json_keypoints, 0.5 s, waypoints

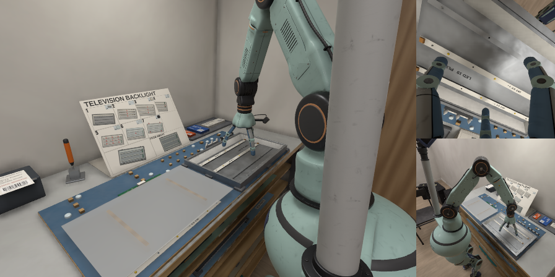R 336 -278 64, -1 -5 -100, 0 100 -5, 142, tips 0 -82 147, 71 41 147, -71 41 147. Base. Camera -83 498 440, 58 -73 -37, -78 -62 1
{"arm": {"points": [337.1, -272.1, 183.9, 335.2, -358.6, 67.8, 335.9, -196.7, 60.4], "thumb": [0.0, -82.1, 146.8], "index": [70.9, 41.2, 146.9], "middle": [-71.2, 40.9, 146.7]}, "base": [0.0, 0.0, 0.000]}

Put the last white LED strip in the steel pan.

{"arm": {"points": [300.7, -115.1, 198.6, 290.3, -198.8, 81.0, 319.1, -39.4, 76.5], "index": [70.7, 41.3, 147.0], "middle": [-71.1, 40.5, 147.2]}, "base": [0.0, -0.2, 0.000]}
